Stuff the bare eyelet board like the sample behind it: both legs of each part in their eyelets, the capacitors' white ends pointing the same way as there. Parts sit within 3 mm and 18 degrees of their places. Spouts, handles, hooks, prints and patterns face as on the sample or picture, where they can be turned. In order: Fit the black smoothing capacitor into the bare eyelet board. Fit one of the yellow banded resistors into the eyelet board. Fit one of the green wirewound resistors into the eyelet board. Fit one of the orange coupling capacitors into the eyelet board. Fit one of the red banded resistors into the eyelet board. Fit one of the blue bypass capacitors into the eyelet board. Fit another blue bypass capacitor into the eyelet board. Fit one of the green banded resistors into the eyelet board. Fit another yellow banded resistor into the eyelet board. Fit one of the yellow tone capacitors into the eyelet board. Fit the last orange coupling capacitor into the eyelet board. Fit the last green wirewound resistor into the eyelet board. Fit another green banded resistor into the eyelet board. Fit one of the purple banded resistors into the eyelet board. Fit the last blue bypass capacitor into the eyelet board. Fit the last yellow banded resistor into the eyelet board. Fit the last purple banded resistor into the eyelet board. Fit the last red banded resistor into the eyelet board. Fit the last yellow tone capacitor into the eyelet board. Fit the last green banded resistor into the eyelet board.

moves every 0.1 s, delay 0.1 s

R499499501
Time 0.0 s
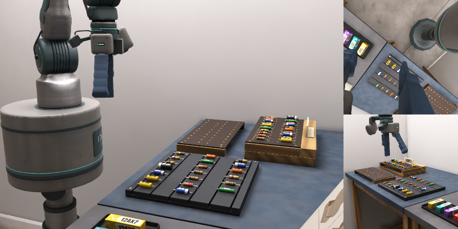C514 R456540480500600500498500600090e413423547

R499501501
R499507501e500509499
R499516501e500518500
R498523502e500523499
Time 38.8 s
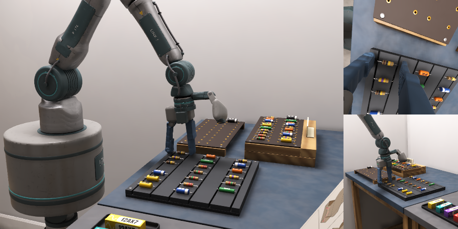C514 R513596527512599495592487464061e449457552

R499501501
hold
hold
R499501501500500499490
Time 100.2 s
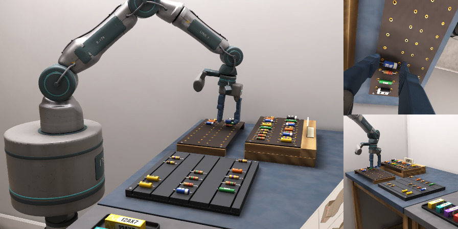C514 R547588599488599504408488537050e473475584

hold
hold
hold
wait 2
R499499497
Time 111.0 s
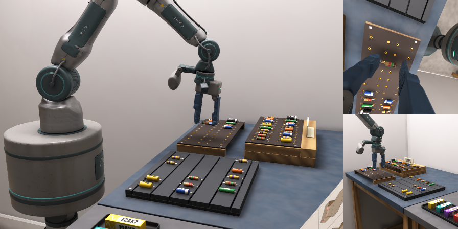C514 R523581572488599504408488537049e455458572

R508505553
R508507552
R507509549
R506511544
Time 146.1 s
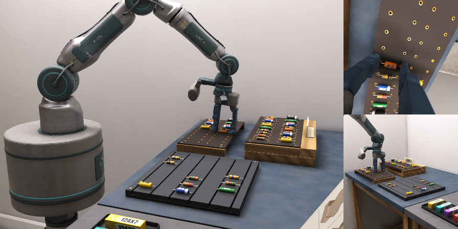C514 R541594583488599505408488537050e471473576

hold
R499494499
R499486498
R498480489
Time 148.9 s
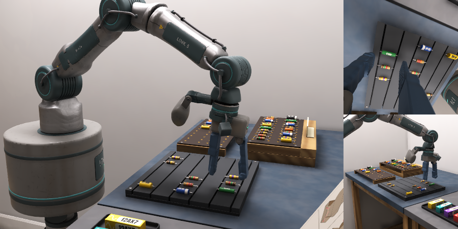C514 R524589464488599506408487537061e464489516

R499504498
hold
hold
hold
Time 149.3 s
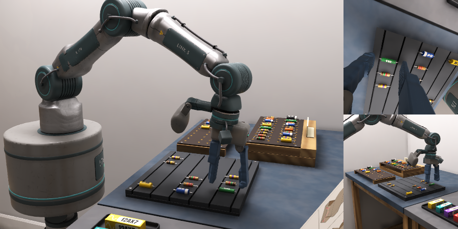C514 R524591462488599505408487537061e464489516

hold
hold
R499498502
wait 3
R499504501
R498510501
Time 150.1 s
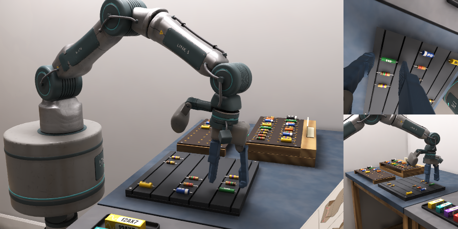C514 R524591462488599505408487537061e464489516

R498512501
R499510500
R499506500
R499503501
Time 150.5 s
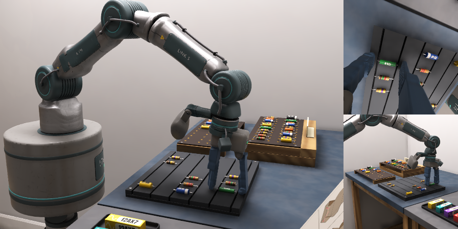C514 R523596462488599505408487537061e465491515

hold
hold
R499501501
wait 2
R499501501500500501490
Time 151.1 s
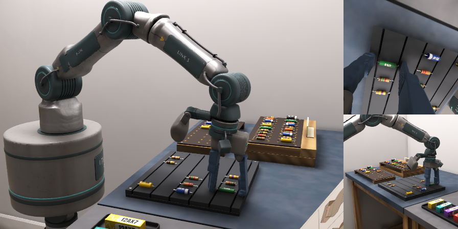C514 R524596462489599505408488537060e465491515

hold
R498501502
hold
R497501502
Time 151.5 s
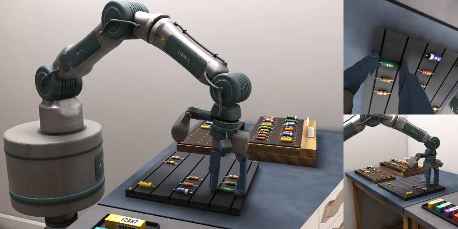C514 R524596462489599504408488537052e465491515

R498501502
R498501501501500501492
hold
hold
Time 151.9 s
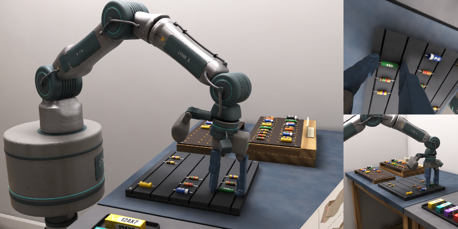C514 R525596462489599504408489537050e465492515

R497501502
hold
R499500502500500502492
R499498501
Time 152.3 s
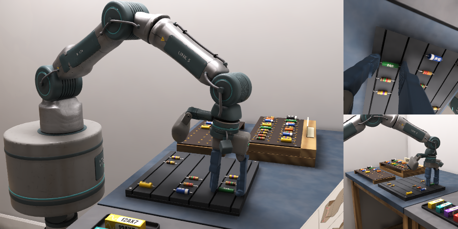C514 R525596462489599504408488537050e465492515

R499496501
R499493501
R499490501
R499487501
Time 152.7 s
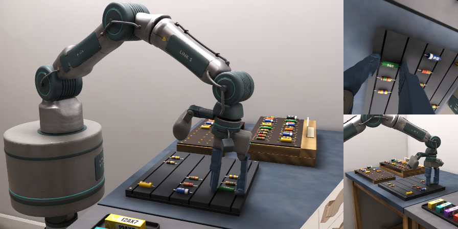C514 R525594462488599505408487537049e465492515

R499486501
R499483506
R499480515
R498480528
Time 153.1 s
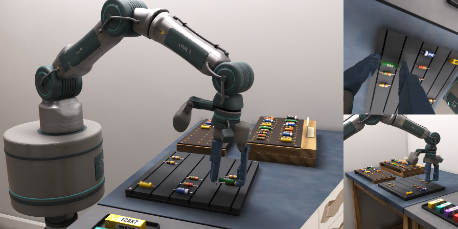C514 R525589463488599504408487537049e465490516

R498482540
R498485549
R498488553501500500500
R498491555
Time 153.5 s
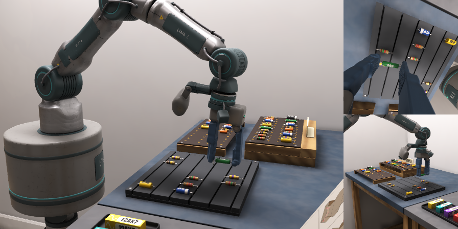C514 R524582483488599504408487537049e461475529

R498493555
R498495555
R497495555
R498496555
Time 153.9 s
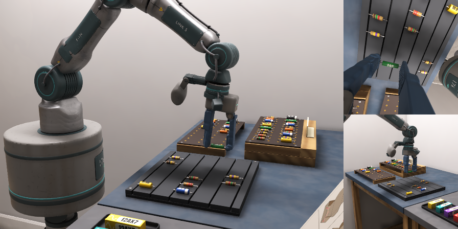C514 R524580506488599504408487537049e458467541

R498497554
R498498554
R498498555
R498499555
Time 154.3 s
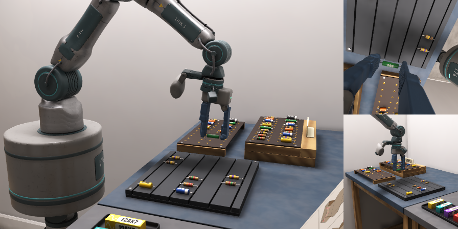C514 R524580529488599504408487537049e456462552

R498499555
R498500555
R498501554
R498503554
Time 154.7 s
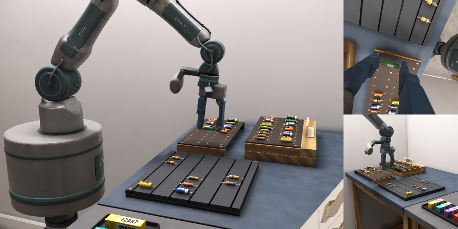C514 R523580552488599504408487537049e455459562

R498504554501499499500
R498505554
R498506553
R498509550
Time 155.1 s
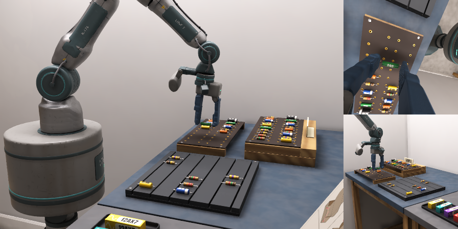C514 R523583575489599504408488536049e456459572

R498511545
R498512535
R499512521
R499509510
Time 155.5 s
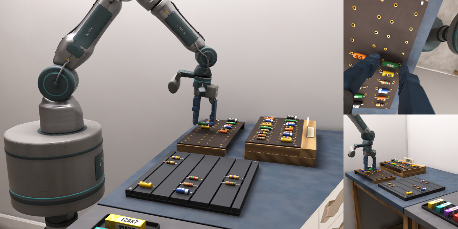C514 R522588590488599504407488536049e458461578

R499505503
hold
hold
hold
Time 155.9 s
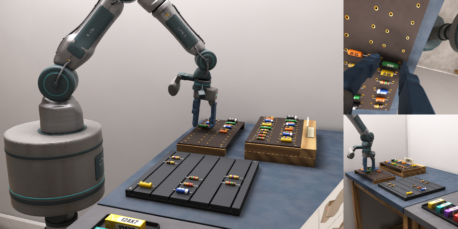C514 R522590591489599505407488536049e459462580

hold
hold
R500499499
R500499498
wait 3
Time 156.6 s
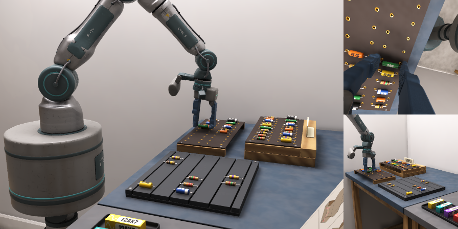C514 R523590591489599505408488536049e459462579

R499500500499501500500
R499502500
R499503499500501500500
R499504499
R499504499
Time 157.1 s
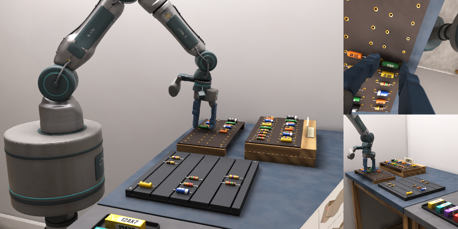C514 R523591590488599504408488537049e460463579

R499504500
R499503500
R499502500
R499501500
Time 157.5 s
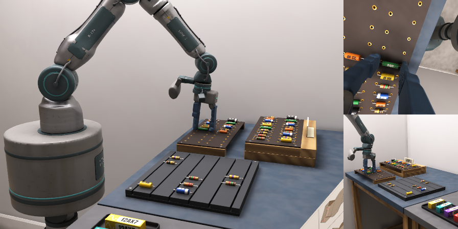C514 R523593591488599504408488537049e461463580

hold
hold
hold
R499499499500500500510
